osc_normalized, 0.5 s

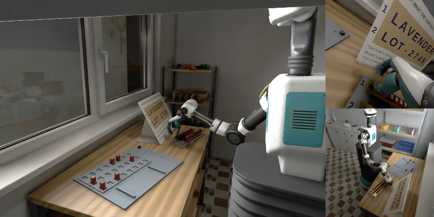R 578 -420 61, -1 0 -100, 98 -20 -1, 27, tips 15 26 124, 24 68 126, 6 68 125, -10 40 66, -21 39 60. Base. Camera 134 749 544, 40 -88 -25, -91 -41 2

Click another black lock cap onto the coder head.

[-0.065, 0.023, 0.116, 0.002, 0.003, 0.000, 0.45, 0.000, 0.000, 0.000, 0.000, 0.000, 0.000, 0.000, 0.000, 0.000, 0.000, 0.000, 0.000, 0.000, 0.000, 0.000, 0.000, 0.000, 0.000]
